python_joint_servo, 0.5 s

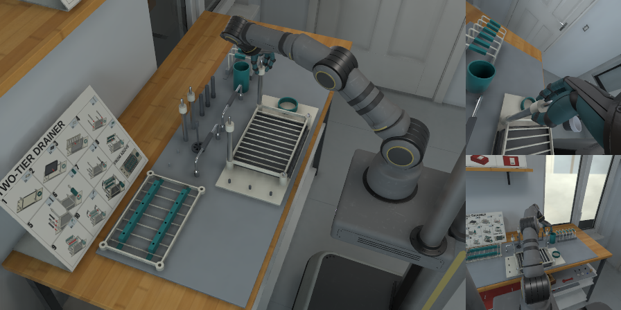R joints 5 47 -18 54 -22 89 107, 521 -224 200, 1 0 -100, -55 -84 -1, 19, tips 10 21 104, 20 53 105, 4 53 105. Torso joints 576. Base. Camera 157 947 1141, 25 -63 -74, -93 -37 0
arm.servo_j([0.093, 0.826, -0.315, 0.951, -0.387, 1.561, 1.862])
arm.gripper.move(0.019)
arm.move_thumb(0.010, 0.021, 0.104)
arm.move_index(0.020, 0.053, 0.105)
arm.move_middle(0.004, 0.053, 0.105)
torso.move(0.576)
base.move(0.000, 0.000, 0.000)

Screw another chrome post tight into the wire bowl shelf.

arm.servo_j([0.053, 0.637, -0.297, 1.260, -0.495, 1.252, 1.650])
arm.gripper.move(0.031)
arm.move_thumb(0.012, 0.017, 0.104)
arm.move_index(0.020, 0.061, 0.105)
arm.move_middle(0.004, 0.060, 0.105)
